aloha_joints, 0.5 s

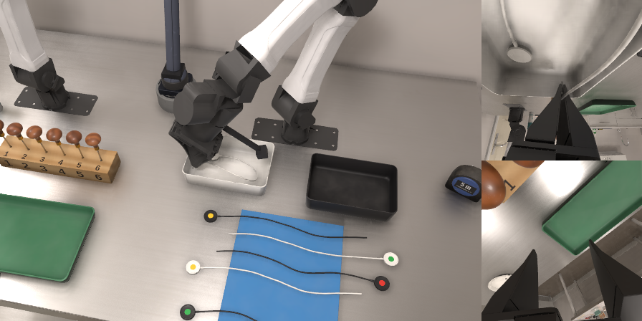R joints -14 -6 113 55 76 15, 341 -314 116, 36 17 -92, 38 87 31, 75. L joints 45 -24 144 30 70 -43, 216 105 45, 9 -56 -82, 99 -2 12, 2. Camera 748 304 814, -58 -11 -81, -18 98 -1
[0.781, -0.412, 2.517, 0.523, 1.228, -0.753, 0.03, -0.236, -0.113, 1.978, 0.954, 1.323, 0.257, 1.00]

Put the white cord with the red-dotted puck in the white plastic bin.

[0.714, -0.010, 2.240, 0.937, 1.112, -1.442, 0.02, -0.236, -0.113, 1.978, 0.954, 1.323, 0.257, 1.00]
